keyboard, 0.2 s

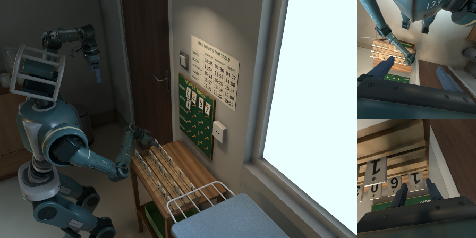R -161 1170 1518, 63 70 33, -47 0 88, 48. L -415 665 1398, 0 100 0, -50 0 86, 110. Camera 1930, -1 55 83, 100 2 0

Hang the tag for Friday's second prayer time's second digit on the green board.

R> f4
